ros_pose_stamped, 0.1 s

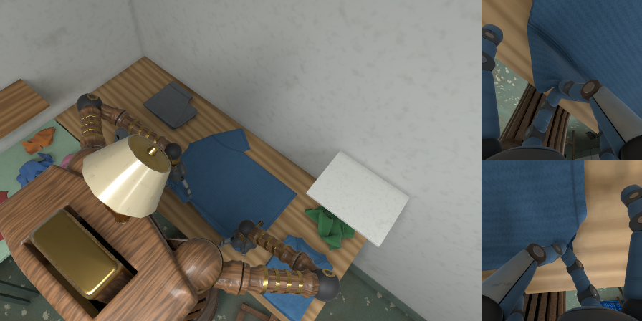R 381 -231 833, 0 0 -100, -79 -61 0, 0, tips 0 -3 178, 115 0 177, 1 9 178, -115 0 177. L 382 248 926, -14 1 -99, 99 -1 -14, 0, tips 0 7 178, 116 0 177, 0 -11 179, -116 0 177. Base. Camera -34 -431 2520, 41 27 -87, 63 -77 6
right_pose: {position: {x: 0.3810, y: -0.2312, z: 0.8327}, orientation: {x: 0.896, y: -0.443, z: -0.001, w: 0.001}}
right_gripper: {position: 0.0000}
right_thumb: {thumb_x: 0.0000, thumb_y: -0.0034, thumb_z: 0.1783}
right_index: {index_x: 0.1155, index_y: 0.0000, index_z: 0.1769}
right_middle: {middle_x: 0.0007, middle_y: 0.0089, middle_z: 0.1780}
right_ring: {ring_x: -0.1154, ring_y: 0.0000, ring_z: 0.1771}
left_pose: {position: {x: 0.3821, y: 0.2482, z: 0.9256}, orientation: {x: -0.708, y: -0.703, z: 0.046, w: 0.050}}
left_gripper: {position: 0.0000}
left_thumb: {thumb_x: 0.0000, thumb_y: 0.0071, thumb_z: 0.1785}
left_index: {index_x: 0.1156, index_y: 0.0000, index_z: 0.1771}
left_middle: {middle_x: 0.0003, middle_y: -0.0110, middle_z: 0.1787}
left_ring: {ring_x: -0.1160, ring_y: 0.0000, ring_z: 0.1765}
base: {forward: 0.0000, left: 0.0000, turn_left: 0.000}

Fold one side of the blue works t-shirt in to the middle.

right_pose: {position: {x: 0.3770, y: -0.2324, z: 0.8272}, orientation: {x: 0.898, y: -0.441, z: -0.001, w: 0.000}}
right_thumb: {thumb_x: 0.0000, thumb_y: 0.0268, thumb_z: 0.1554}
right_index: {index_x: 0.1156, index_y: 0.0000, index_z: 0.1765}
right_middle: {middle_x: 0.0004, middle_y: -0.0322, middle_z: 0.1438}
right_ring: {ring_x: -0.1161, ring_y: 0.0000, ring_z: 0.1768}
left_pose: {position: {x: 0.3822, y: 0.2484, z: 0.9254}, orientation: {x: -0.708, y: -0.703, z: 0.046, w: 0.050}}
left_thumb: {thumb_x: 0.0000, thumb_y: -0.0230, thumb_z: 0.1553}
left_index: {index_x: 0.1162, index_y: 0.0000, index_z: 0.1763}
left_middle: {middle_x: 0.0002, middle_y: 0.0304, middle_z: 0.1432}
left_ring: {ring_x: -0.1164, ring_y: 0.0000, ring_z: 0.1761}
base: {forward: 0.0000, left: 0.0001, turn_left: 0.000}
